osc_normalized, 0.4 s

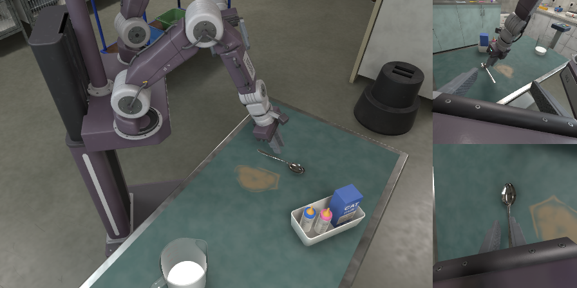R 508 -227 79, 41 -4 -91, -57 -79 -23, 20. L 391 56 296, 11 -88 -46, -99 -7 -10, 110. Camera 169 -984 929, 11 68 -72, 99 -16 0

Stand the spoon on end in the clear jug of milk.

[-0.184, 0.273, -0.005, -0.216, 0.194, -0.251, 0.64, 0.001, 0.005, -0.001, 0.000, 0.000, 0.000, -1.00]
